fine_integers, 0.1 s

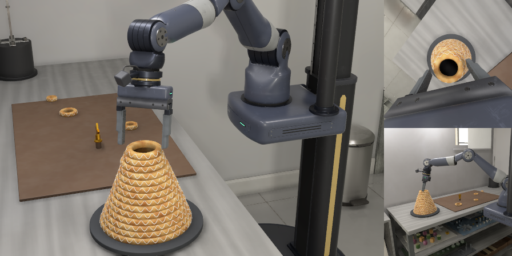R 568 465 212, 13 23 -96, 86 -50 0, 88. Base. Camera 808 1578 725, -28 -88 -39, -95 30 0
56791,46470,21230,-25932,-14919,-3489,8753,0,0,0

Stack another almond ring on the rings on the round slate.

56021,42861,23325,-25948,-14935,-3520,8199,1,-26,-3
